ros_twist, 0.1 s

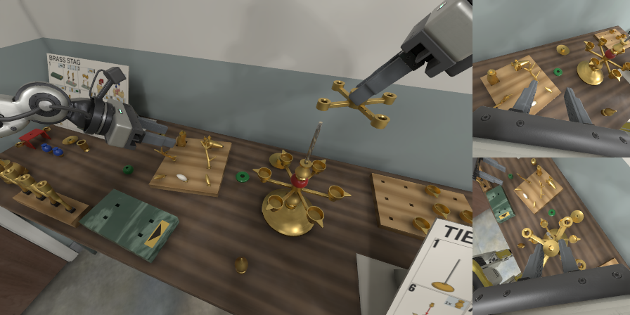R 424 -141 393, 26 42 -87, 86 -51 1, 27. L 457 230 238, 49 -59 -64, -77 -64 0, 50. Base. Head 8 45. Camera 120 12 529, 70 10 -71, 14 -99 0

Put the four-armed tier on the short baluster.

right_twist: {linear: {x: -0.011, y: 0.020, z: -0.047}, angular: {x: 0.00, y: 0.00, z: 0.00}}
right_gripper: {position: 0.017}
left_twist: {linear: {x: 0.000, y: 0.000, z: 0.000}, angular: {x: 0.00, y: 0.00, z: 0.00}}
left_gripper: {position: 0.050}
cmd_vel: {linear: {x: 0.000, y: 0.000}, angular: {z: 0.00}}
head: {pan: 0.00, tilt: 0.00}
